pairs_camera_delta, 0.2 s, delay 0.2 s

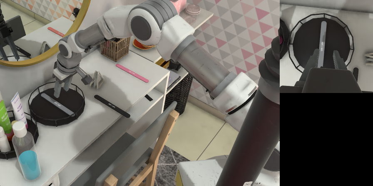R -275 -8 1154, -31 54 78, 60 -52 61, 34. Camera 888, 7 -72 -69

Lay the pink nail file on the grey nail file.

position x=+74 y=-57 z=+20 rotation rx=-1.4 ry=+1.0 rz=-1.2
